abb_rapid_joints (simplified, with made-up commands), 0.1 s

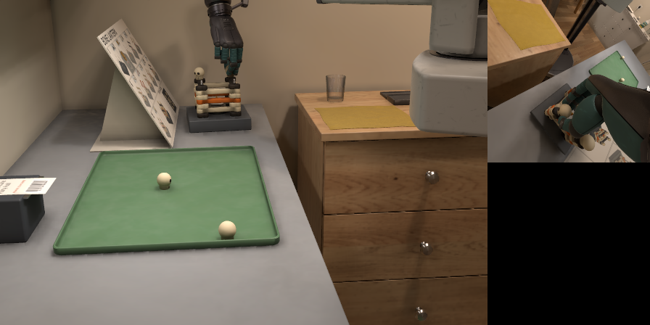R joints 29 88 313 6 -110 -165, 687 -359 142, 18 -16 -97, -71 67 -24, 21, tips 15 28 122, 24 64 123, 6 62 123, -9 31 76, -18 32 68. Torso joints 709. Base. Camera -7 1170 431, 38 -87 -31, -92 -39 -2
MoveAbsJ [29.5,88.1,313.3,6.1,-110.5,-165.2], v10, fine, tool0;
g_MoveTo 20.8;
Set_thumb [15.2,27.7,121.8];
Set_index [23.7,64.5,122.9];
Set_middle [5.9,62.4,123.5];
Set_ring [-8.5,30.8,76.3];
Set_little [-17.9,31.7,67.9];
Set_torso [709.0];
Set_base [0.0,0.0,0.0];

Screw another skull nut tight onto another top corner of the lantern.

MoveAbsJ [31.6,88.1,307.1,15.3,-105.9,-139.4], v400, fine, tool0;
g_MoveTo 5.8;
Set_thumb [16.1,38.6,119.1];
Set_index [22.6,59.1,122.1];
Set_middle [5.9,53.9,120.5];
Set_ring [-8.5,29.8,72.4];
Set_little [-15.9,31.3,64.0];
Set_base [0.2,0.1,0.0];
